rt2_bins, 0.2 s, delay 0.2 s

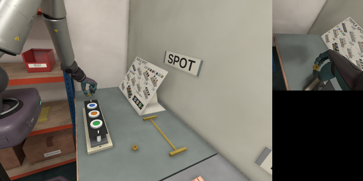R 362 294 83, 0 0 -100, 82 57 0, 16, tips 16 31 124, 23 64 125, 6 62 125, -10 41 58, -21 40 53. Base. Camera 320 -479 472, 40 81 -43, 91 -40 7

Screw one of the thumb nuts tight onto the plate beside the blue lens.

0 128 110 133 128 128 138 252 128 128 128 128 128 128 128 128 128 128 128 127 128 129 127 128 128 128
